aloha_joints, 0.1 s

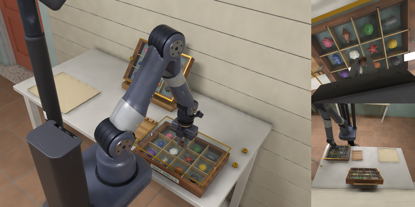R joints 16 40 112 0 28 -15, 389 -92 894, 0 0 -100, 0 -100 0, 21. Torso joints 575. Base. Camera -450 -535 1840, 64 46 -61, 60 -80 3
[0.272, 0.695, 1.959, -0.005, 0.491, -0.269, 0.19, 0.575, 0.000, 0.000, 0.000]

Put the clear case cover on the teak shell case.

[0.274, 0.697, 1.959, 0.001, 0.492, -0.282, 0.11, 0.575, 0.000, 0.000, 0.000]
